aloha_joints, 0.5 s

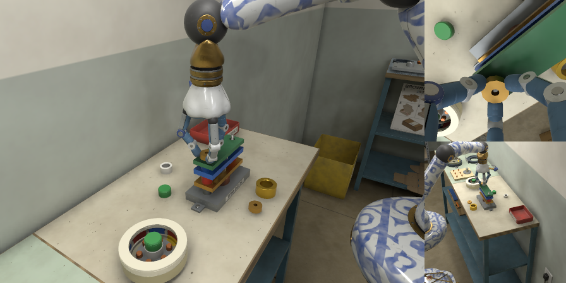R joints 6 31 38 84 -20 71 -165, 532 167 125, 1 -1 -100, -94 -33 0, 23, tips 0 -19 145, 17 10 145, -17 10 146. Torso joints 465. Base. Camera 252 610 431, 46 -75 -47, -86 -52 0
[0.109, 0.547, 0.665, 1.470, -0.357, 1.244, -2.877, 0.16, 0.000, -0.019, 0.145, 0.017, 0.010, 0.145, -0.017, 0.010, 0.146, 0.465, 0.000, 0.000, 0.000]

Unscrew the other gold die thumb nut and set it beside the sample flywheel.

[0.223, 0.604, 0.855, 1.470, -0.475, 1.275, -3.010, 0.21, 0.000, -0.023, 0.145, 0.019, 0.011, 0.145, -0.019, 0.011, 0.146, 0.466, 0.000, 0.000, 0.000]
